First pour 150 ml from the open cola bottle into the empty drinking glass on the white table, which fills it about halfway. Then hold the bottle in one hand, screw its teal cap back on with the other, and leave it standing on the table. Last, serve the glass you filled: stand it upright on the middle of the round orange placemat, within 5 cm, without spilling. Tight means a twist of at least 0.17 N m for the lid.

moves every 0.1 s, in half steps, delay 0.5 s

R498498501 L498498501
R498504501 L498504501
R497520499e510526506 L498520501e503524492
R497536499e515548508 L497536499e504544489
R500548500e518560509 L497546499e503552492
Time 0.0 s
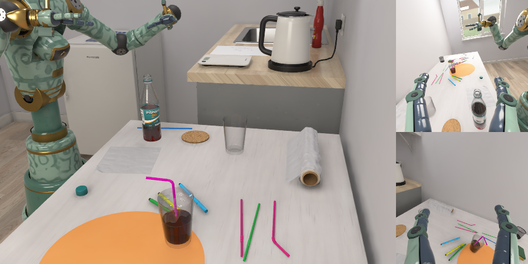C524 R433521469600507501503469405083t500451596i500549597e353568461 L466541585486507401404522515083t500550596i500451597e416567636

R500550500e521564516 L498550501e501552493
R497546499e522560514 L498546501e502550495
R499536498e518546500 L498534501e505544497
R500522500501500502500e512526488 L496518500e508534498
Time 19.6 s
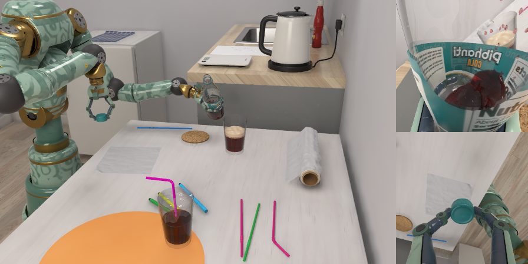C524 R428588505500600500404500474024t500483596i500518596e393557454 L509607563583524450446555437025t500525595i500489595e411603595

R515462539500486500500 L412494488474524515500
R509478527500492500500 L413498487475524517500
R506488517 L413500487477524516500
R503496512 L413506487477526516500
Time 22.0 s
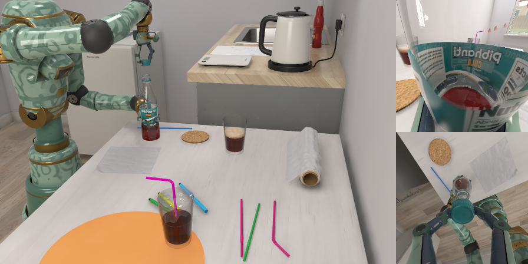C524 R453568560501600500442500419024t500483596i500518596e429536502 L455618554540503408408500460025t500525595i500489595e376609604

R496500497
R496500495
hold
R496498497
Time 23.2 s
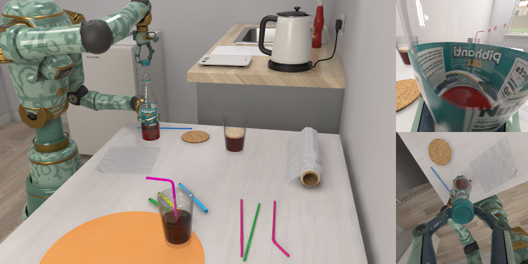C524 R453568559501600500442500419024t500483596i500518596e429536502 L455618554540503408408500460025t500525595i500489595e376609604

R496522500
R496516500
R497514499
R497514499
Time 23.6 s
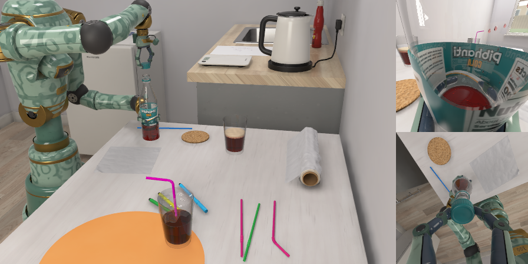C524 R452571559501600500442500419024t500483596i500518596e429538501 L455618554540503408408500460025t500525595i500489595e376608604

R497514499
R497512499
hold
R497502499
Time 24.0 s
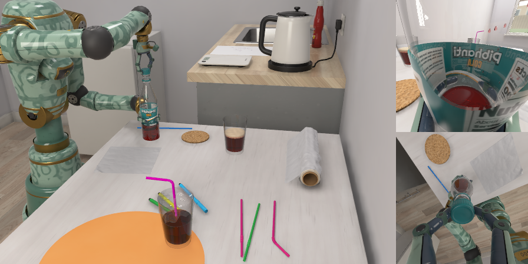C524 R452576560501600500442500419024t500483596i500518596e429541501 L455618554540503408408500460025t500525595i500489595e376609604

hold
hold
hold
hold
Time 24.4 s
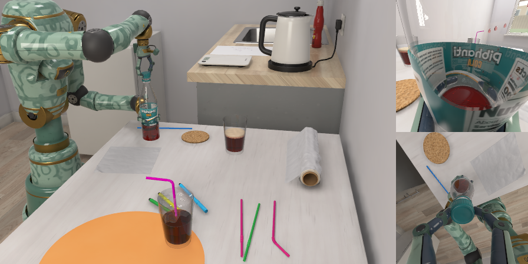C524 R452578560501600500442500419024t500483596i500518596e429542501 L455618554540503408408500460025t500525595i500489595e376609604

hold
R497500499500510500500
R497500499500528500500
R496498497500556500500
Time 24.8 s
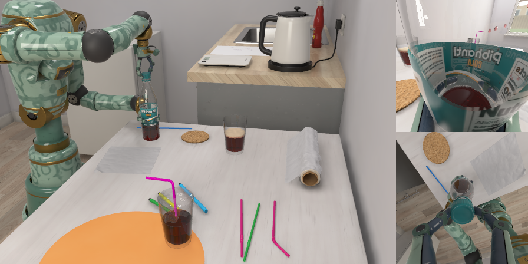C524 R452578560501600500442500419024t500483596i500518596e429542501 L455618554540503408408500460025t500525595i500489595e376609604

R496498497502586499500
R496498497502606499500
R497500499500612500500
R496500500500612500500
